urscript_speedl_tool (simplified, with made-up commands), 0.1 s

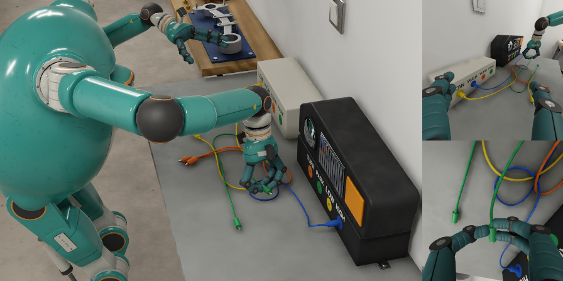R 87 1039 1339, 8 99 -12, 80 1 60, 4, tips 0 -12 129, 12 7 130, -12 11 131. L -47 920 1859, 72 22 -66, -68 2 -73, 126, tips 0 75 145, 12 -74 147, -12 -74 147. Base. Camera 1097, -2 55 83, 100 4 0

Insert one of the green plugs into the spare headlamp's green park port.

right: speedl(in_tool([-0.026, 0.034, -0.001, -0.10, -0.01, -0.68]), a=5)
right: rq_move(255)
right: set_thumb([0.000, 0.000, 0.000])
right: set_index([0.000, 0.000, 0.000])
right: set_middle([0.000, 0.000, 0.000])
left: speedl(in_tool([0.000, 0.000, 0.000, 0.00, 0.00, 0.00]), a=5)
left: rq_move(0)
left: set_thumb([0.000, 0.000, 0.000])
left: set_index([0.000, 0.000, 0.000])
left: set_middle([0.000, 0.000, 0.000])
set_base([0.000, 0.000, 0.00])
